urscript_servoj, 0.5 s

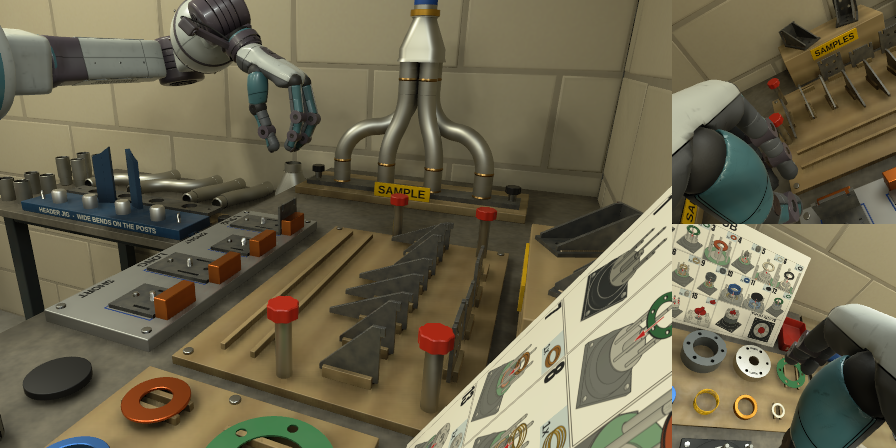R joints 137 60 -69 117 74 -106 70, 671 -297 322, 0 0 -100, 93 -36 0, 119, tips 21 -14 152, 30 130 154, 6 130 155. L joints -66 96 113 128 68 -67 54, 652 373 154, 12 -12 -99, -99 -8 -12, 14, tips 22 -41 153, 30 -75 155, 6 -75 155. Torso joints 326. Base. Camera 1069 -352 295, -38 87 -33, 91 40 2
servoj([2.3906, 1.0535, -1.1999, 2.0423, 1.2842, -1.8563, 1.2180]) # right
rq_move(0) # right
set_thumb([0.021, -0.014, 0.152]) # right
set_index([0.030, 0.130, 0.154]) # right
set_middle([0.006, 0.130, 0.155]) # right
servoj([-1.1555, 1.6682, 1.9703, 2.2294, 1.1843, -1.1700, 0.9408]) # left
rq_move(225) # left
set_thumb([0.022, -0.041, 0.153]) # left
set_index([0.030, -0.075, 0.155]) # left
set_middle([0.006, -0.075, 0.155]) # left
set_torso([0.326])
set_base([0.000, 0.000, 0.0000])

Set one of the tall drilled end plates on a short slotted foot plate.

servoj([-1.1400, 1.7073, 1.9642, 2.2240, 1.1700, -1.1911, 0.9392]) # left
set_thumb([0.022, -0.040, 0.153]) # left
set_index([0.030, -0.076, 0.155]) # left
